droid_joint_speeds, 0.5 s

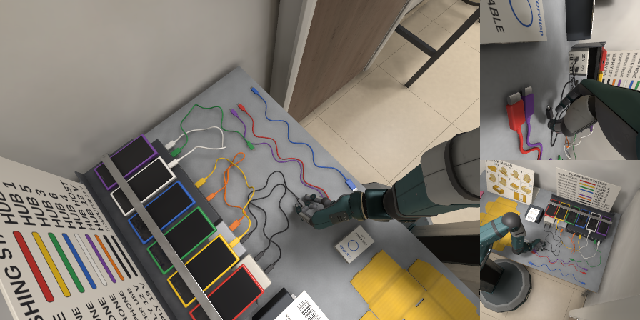R joints -48 74 120 -69 -58, 384 330 24, 69 1 -72, -1 100 0, 10, tips 15 29 124, 15 64 126, 6 44 75. Torso joints 814. Base. Camera 395 501 719, 27 -16 -95, -64 -76 -5

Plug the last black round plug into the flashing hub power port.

[0.00, 0.06, -0.05, -0.01, -0.01, 0.99, 0.000, 0.010, 0.000, 0.003, -0.014, 0.000, 0.000, 0.000, 0.000, 0.000, 0.000, 0.000, 0.000]
